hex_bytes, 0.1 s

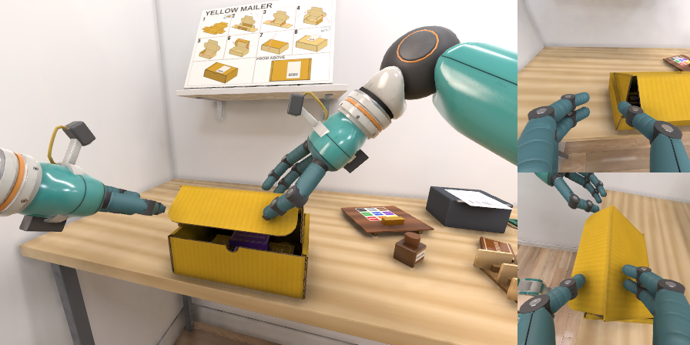R 23 117 299, -65 74 18, 12 -13 98, 53, tips 0 -35 145, 12 34 147, -12 36 147. L -188 137 316, 29 49 82, 94 1 -34, 39, tips 0 29 145, 12 -28 147, -12 -27 146. Base. Head 13 15. Camera 1068, 0 25 97, 100 0 0

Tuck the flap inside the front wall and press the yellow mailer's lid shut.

7F37FF80F7987E67889A280080D7FA8008008008007D37FA8037FA7FB8007F57FCAF9800800800800800800800800800800800800800800
